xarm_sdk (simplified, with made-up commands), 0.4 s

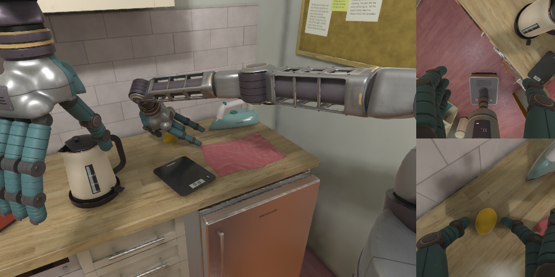R 867 -709 46, 2 -57 -82, -100 -4 0, 85, tips 0 -58 232, 37 164 207, 0 55 234, -37 164 207. L 753 -31 327, 0 0 -100, 0 -100 0, 202, tips 0 120 232, 37 -117 234, 0 -117 234, -37 -117 234. Camera 327 312 640, 28 -83 -48, -95 -30 -3
right.set_servo_cartesian([867.2, -709.3, 45.9, -179.9, -34.8, -88.0])
right.set_gripper_position(358)
right.move_thumb(0.0, -58.0, 232.0)
right.move_index(36.8, 164.2, 206.7)
right.move_middle(0.0, 55.1, 234.4)
right.move_ring(-36.8, 164.2, 206.7)
left.set_servo_cartesian([752.5, -30.8, 327.3, -179.9, 0.0, 0.0])
left.set_gripper_position(850)
left.move_thumb(0.0, 119.6, 231.8)
left.move_index(36.8, -116.9, 234.5)
left.move_middle(0.0, -116.9, 234.5)
left.move_ring(-36.8, -116.9, 234.5)

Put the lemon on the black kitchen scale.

right.set_servo_cartesian([867.7, -712.4, 42.6, -179.4, -35.0, -88.0])
right.set_gripper_position(360)
right.move_thumb(0.0, -58.0, 231.9)
right.move_index(36.9, 164.3, 206.4)
right.move_middle(0.0, 55.8, 234.4)
right.move_ring(-36.9, 164.2, 206.5)
left.set_servo_cartesian([752.6, -30.5, 327.5, -180.0, 0.1, 0.1])
